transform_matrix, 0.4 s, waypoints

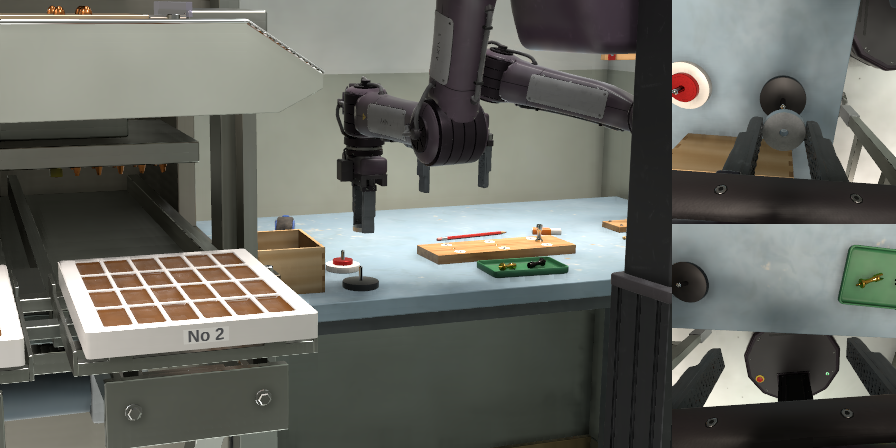R 443 8 962, 0 0 -100, 0 -100 0, 110. L 497 157 893, 0 0 -100, -99 17 0, 37. Camera -1181 1053 1272, 88 -44 -20, -45 -89 0
right matrix: 1.000 0.001 -0.002 0.443 0.001 -1.000 -0.001 0.008 -0.002 0.001 -1.000 0.962; gripper: 0.110
left matrix: -0.168 -0.986 -0.004 0.497 -0.986 0.168 0.001 0.157 0.000 0.004 -1.000 0.893; gripper: 0.037

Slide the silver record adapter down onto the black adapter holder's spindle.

right matrix: 1.000 0.001 -0.001 0.443 0.001 -1.000 -0.001 0.008 -0.001 0.001 -1.000 0.962
left matrix: -0.168 -0.986 -0.002 0.499 -0.986 0.168 0.001 0.161 -0.001 0.002 -1.000 0.848; gripper: 0.027
